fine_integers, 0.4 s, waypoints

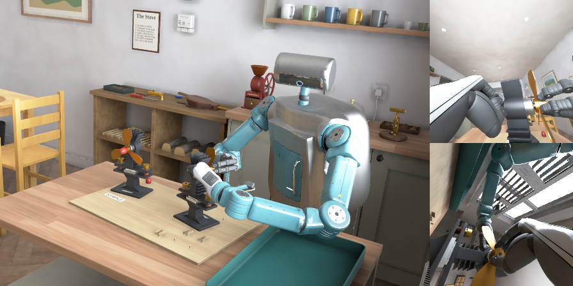R 509 101 182, 94 34 1, -31 84 45, 15, tips 15 29 124, 21 58 125, 3 61 125. L 587 135 185, 2 -93 -38, -58 30 -76, 0, tips 21 -44 80, 16 -52 126, 6 -43 74. Base. Camera 1107 1401 707, -40 -87 -29, -92 40 7
50928,10091,18178,915,15978,6363,1519,1490,2934,12391,2128,5782,12490,345,6125,12498,58712,13510,18489,7344,-22481,15213,0,2104,-4396,8025,1647,-5201,12578,571,-4325,7444,0,0,0

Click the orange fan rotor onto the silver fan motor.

52259,10412,18237,930,15943,6316,59,1796,5751,11294,2031,3997,11698,446,5141,12109,57115,12509,18689,7019,-22477,15197,0,2131,-4422,8070,1771,-4565,12337,571,-4325,7433,11,-1,0
